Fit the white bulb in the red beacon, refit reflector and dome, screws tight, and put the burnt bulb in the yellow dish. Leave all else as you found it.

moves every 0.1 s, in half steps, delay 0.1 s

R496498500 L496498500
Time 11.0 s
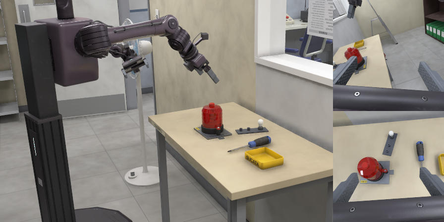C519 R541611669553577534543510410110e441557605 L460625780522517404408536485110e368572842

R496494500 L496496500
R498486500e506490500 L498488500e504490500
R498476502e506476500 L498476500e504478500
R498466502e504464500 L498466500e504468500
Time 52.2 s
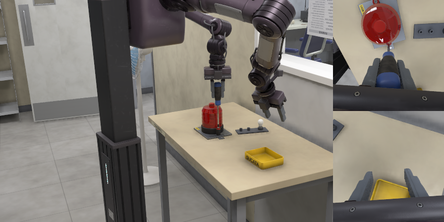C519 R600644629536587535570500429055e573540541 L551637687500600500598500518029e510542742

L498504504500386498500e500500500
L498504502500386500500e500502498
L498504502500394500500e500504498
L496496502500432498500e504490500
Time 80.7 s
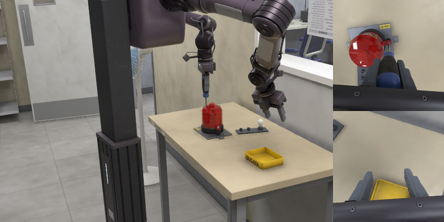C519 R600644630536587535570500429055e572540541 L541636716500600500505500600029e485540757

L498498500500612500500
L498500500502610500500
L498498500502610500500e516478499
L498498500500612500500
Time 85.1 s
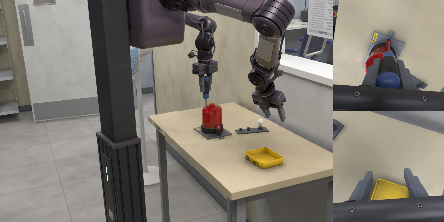C519 R600644629536587535570500429055e573540541 L541637716500600500567500574029e484544756

L498504502500386500500e504498500
L498504502500386500500
L498502500500394498500e498506498
L496494500502432498500
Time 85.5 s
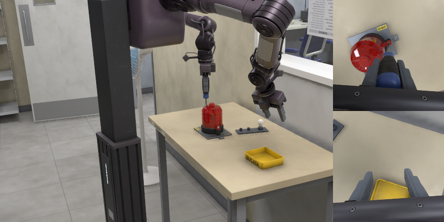C519 R600644629536587535570500429055e573540541 L541637716500600500500500600029e484545756

L496488502500482500500e506484502
L498488502500542500500e512472505
L498492500500590500500e514474503
L498498498500608500500e512482501
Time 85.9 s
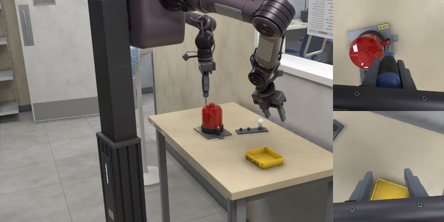C519 R600644630536587535570500429055e573540541 L541636716500600500515500599029e486541757

L498498500500610500500
L498498500500612500500
L496498500500612500500e510482501
L496498500500612500500
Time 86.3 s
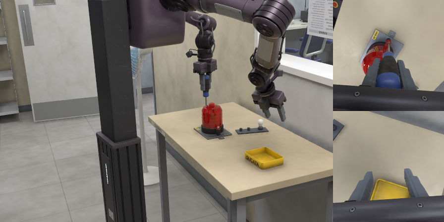C519 R600644630536587535570500429055e573540541 L541636716500600500579500562029e487538757

L498498500500612500500
L498498500500610500500e512482499
L498498500500610500500
L496498500500612500500
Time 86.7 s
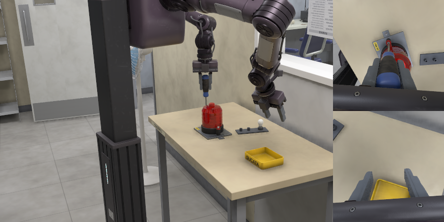C519 R600644630536587535570500429055e573540541 L541636716500600500596500471029e489533757

L496500502500612500500
L498500502500612500500
L498498502498612500500
L498498500498610500500
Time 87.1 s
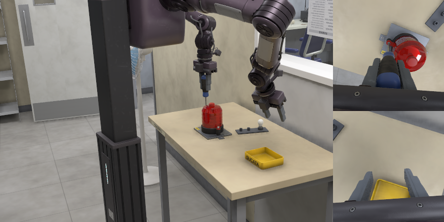C519 R600644630536587535570500429055e573540541 L541636716500600500550501414029e491531757

L498498500500612500500
L498498500500612498500e519478491
L498498500500610500500
L498498500500612500500
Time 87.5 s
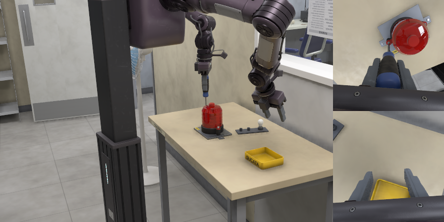C519 R600644630536587535570500429055e572540540 L541636716500600500458500409029e494525756

Re502502504 L498498500500612500500e508492497
L498498500500612500500
L498500500500604500500e506494498
L498508500500564500500
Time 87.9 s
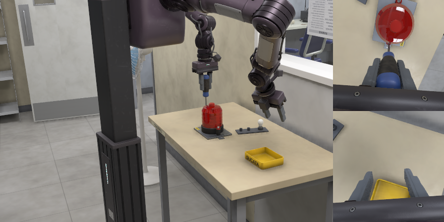C519 R600644629536587535570500429055e572540540 L541636716500600500408500462029e495523755

L496514500500522500500
L496510500
hold
hold
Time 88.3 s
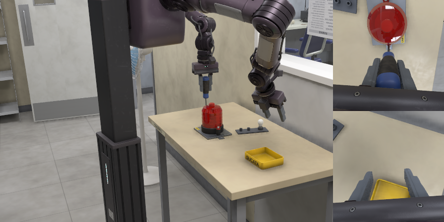C519 R600644629536587535570500429055e572540541 L541637716500600500402500480029e496524755

L498504502500452500500
L498504502498404500500
L496504502498388498500
L496504500500386498500
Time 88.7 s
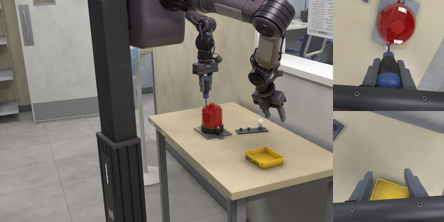C519 R600644629536587535570500429055e572540541 L541637716500600500428500431029e493528756

L496504500500386500500
L498504500500386500500
L496504500500386498500
L496504500500386498500e490520501
